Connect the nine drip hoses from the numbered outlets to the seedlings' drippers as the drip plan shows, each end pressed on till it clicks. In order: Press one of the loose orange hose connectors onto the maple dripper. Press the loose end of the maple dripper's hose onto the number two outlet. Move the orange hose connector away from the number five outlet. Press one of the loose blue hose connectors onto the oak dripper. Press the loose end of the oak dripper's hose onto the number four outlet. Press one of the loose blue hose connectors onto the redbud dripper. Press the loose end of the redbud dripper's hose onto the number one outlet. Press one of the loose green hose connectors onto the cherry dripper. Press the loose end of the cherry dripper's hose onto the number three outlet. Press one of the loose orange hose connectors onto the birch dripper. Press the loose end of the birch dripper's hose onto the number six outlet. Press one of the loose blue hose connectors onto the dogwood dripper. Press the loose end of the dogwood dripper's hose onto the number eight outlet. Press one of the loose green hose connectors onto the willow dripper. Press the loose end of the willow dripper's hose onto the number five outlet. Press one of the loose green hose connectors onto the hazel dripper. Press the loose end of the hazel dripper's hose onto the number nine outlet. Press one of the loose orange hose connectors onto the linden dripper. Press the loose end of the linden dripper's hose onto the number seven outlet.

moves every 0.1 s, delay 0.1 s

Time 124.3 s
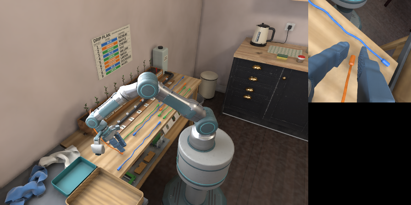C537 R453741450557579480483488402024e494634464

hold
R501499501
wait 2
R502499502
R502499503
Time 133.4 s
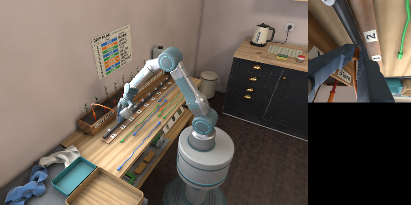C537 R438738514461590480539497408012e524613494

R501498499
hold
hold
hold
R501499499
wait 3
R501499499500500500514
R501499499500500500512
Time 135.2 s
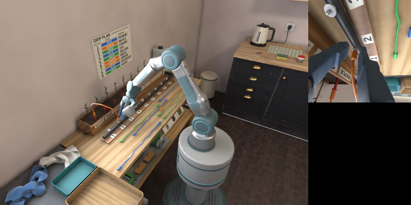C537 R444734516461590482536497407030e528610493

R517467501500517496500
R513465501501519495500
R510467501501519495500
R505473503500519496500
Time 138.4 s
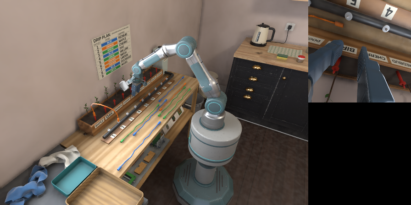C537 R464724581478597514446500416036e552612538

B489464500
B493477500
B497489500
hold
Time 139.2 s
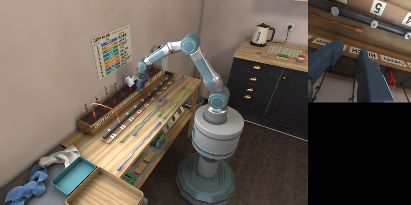C537 R469724590478597514446500416036e558612548

R501514498
R501524498
R502529499
R502530499
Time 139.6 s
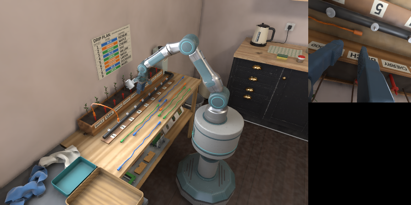C537 R469733590478597514446500416036e554615549

R501526499
R501521499
R501516499
R502508499
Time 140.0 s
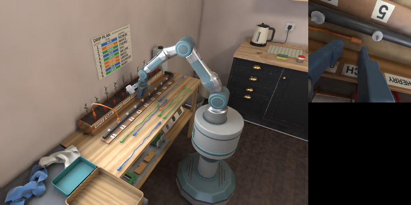C537 R469743589478597514446500416036e550619551

hold
hold
hold
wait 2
R499504500
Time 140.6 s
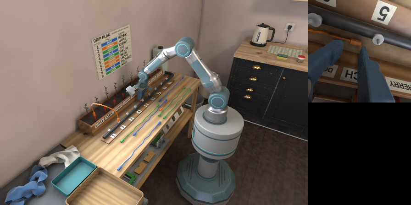C537 R470743589478597514446500416036e550619551

R498510500
R499513500
R500511500
R501508499
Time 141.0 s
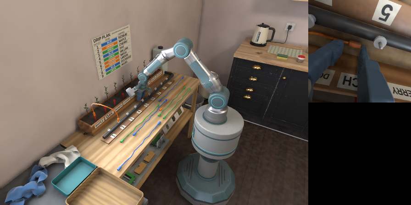C537 R469747590478597514446500416036e548621552

R501507499501500500500
hold
hold
hold
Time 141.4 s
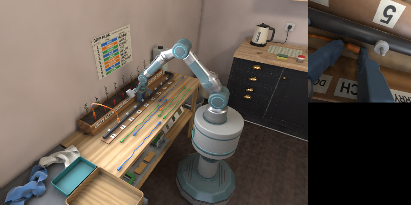C537 R469750590479597515446501416037e546622552

R501500500500500500463
hold
hold
hold
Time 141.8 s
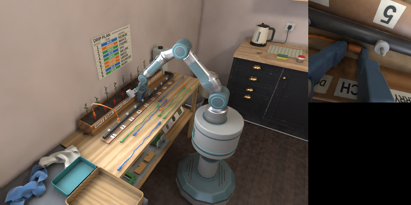C537 R469750590479597515446501416027e546622552

hold
hold
R500490499
R501478500499499501500
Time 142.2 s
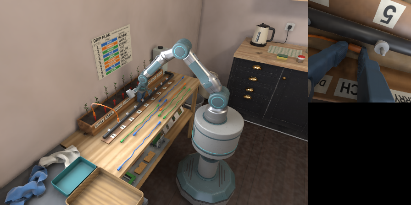C537 R469750590479597515446501416027e546622552

R502462502
R504452505
R506446509
R509446513
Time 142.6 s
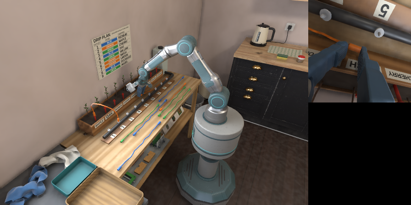C537 R470731592478596514447500415027e556614550

R512446517
R514447520
R515449522
R516450524
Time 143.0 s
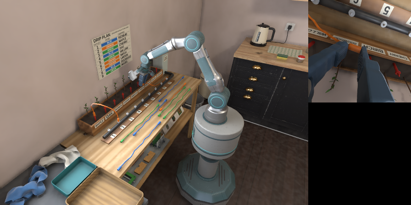C537 R475713598477596514447500415027e563609549

R516451526
R517452527
R518454528
R519454529
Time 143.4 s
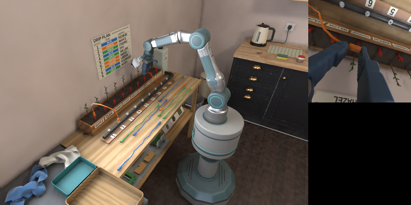C537 R482691611478597514447500415027e573605550

R519454529
R519454529
R520456531
R521458533
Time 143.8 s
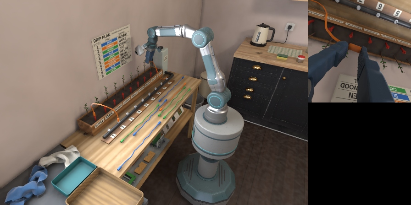C537 R490672623478597514447500415027e577605553

R523461535
R525464536
R528469538
R531473539
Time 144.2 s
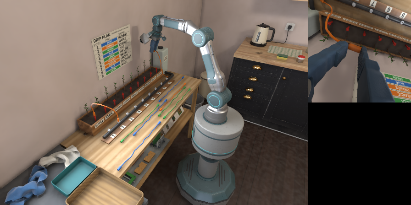C537 R500658639478597513447500415027e578607560

R534477540
R535477538501499500500
R534471530
R531462520
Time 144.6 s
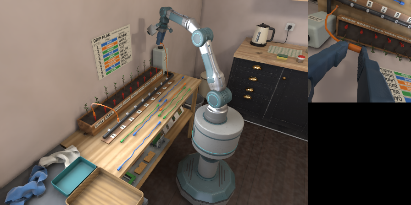C537 R514648654477596513448500415027e580610569

R527457509
R523459502
R519470498500501499500
R516482497
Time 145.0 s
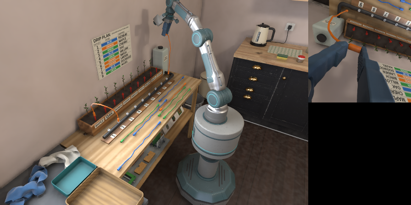C537 R524633657478596514447500415027e581613575

R514492496
R513496496500501500500
R513497495500502500500
R513498495
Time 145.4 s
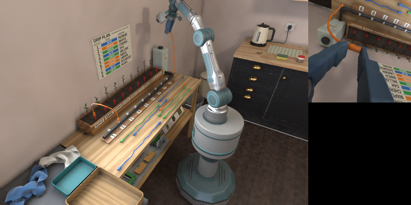C537 R529631656478597514446500416027e583611573

R513499495
R513499495500501500500
R513498495500502500500
R513498495
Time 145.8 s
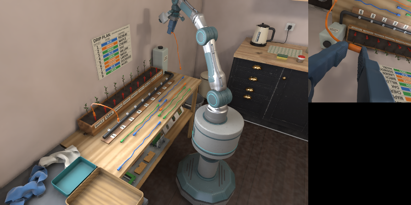C537 R534631654478597514444500417027e587608569

R513499496501501500500
R513499496501501500500
R513498495500502500500
R512498495
